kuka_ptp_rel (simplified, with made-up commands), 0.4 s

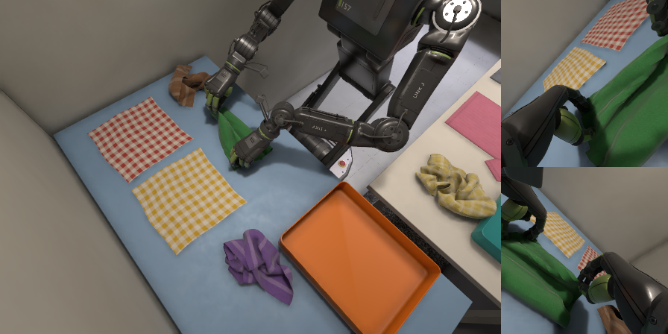R joints 13 25 -26 111 5 -60 25, 520 -164 69, 32 0 -95, 93 17 31, 0, tips 17 45 121, 23 56 124, 6 54 123, -10 43 56, -22 42 51. L joints 48 19 -67 83 21 -64 50, 553 30 16, 3 0 -100, -97 22 -3, 40, tips 15 -19 125, 24 -74 125, 7 -74 125, -10 -40 66, -21 -39 60. Torso joints 440. Base. Camera 869 363 830, -34 -32 -88, -76 65 5

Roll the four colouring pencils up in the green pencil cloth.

R: PTP_REL {A1 -0.06, A2 0.02, A3 0.01, A4 0.12, A5 -0.04, A6 -0.03, A7 0.02}
L: PTP_REL {A1 -0.01, A2 0.14, A3 0.04, A4 0.31, A5 -0.01, A6 -0.17, A7 0.05}
L: GRIP(28.5)
L: SET_thumb({thumb_x -0.4, thumb_y 1.3, thumb_z -0.4})
L: SET_index({index_x -0.5, index_y 1.2, index_z -0.1})
L: SET_middle({middle_x -0.3, middle_y 1.0, middle_z 0.0})
L: SET_ring({ring_x 0.0, ring_y 0.0, ring_z -2.8})
L: SET_little({little_x 0.8, little_y 0.1, little_z -1.0})
